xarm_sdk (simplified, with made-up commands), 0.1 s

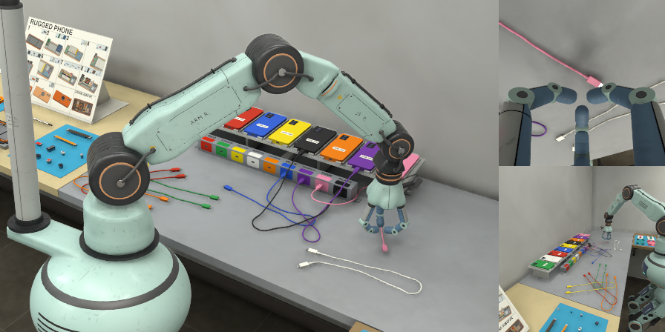R 396 -435 51, 0 1 -100, -90 -44 0, 16, tips 0 -16 133, 14 8 133, -14 8 133. Base. Camera -864 -771 1019, 74 41 -53, 48 -87 0
arm.set_servo_cartesian([396.5, -435.2, 51.2, -179.8, 0.5, -64.2])
arm.set_gripper_position(94)
arm.move_thumb(0.0, -15.8, 132.9)
arm.move_index(13.6, 7.7, 132.8)
arm.move_middle(-13.9, 8.2, 132.6)
base.move(0.0, 0.0, 0.0)

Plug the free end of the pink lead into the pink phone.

arm.set_servo_cartesian([397.4, -435.5, 50.2, -179.8, 0.5, -64.0])
arm.move_thumb(0.0, -15.8, 132.8)
arm.move_index(13.6, 7.8, 132.8)
arm.move_middle(-13.1, 7.8, 133.2)
